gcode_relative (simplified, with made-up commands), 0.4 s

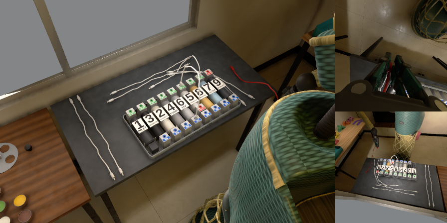R 471 -299 163, 17 7 -98, -39 92 -1, 12. Base. Camera -213 464 1295, 56 -14 -82, -22 -98 2

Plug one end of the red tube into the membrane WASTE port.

G91 G1 X14.7 Y105.2 Z0.8 A1.8 B-4.6 C-0.7 S0.3
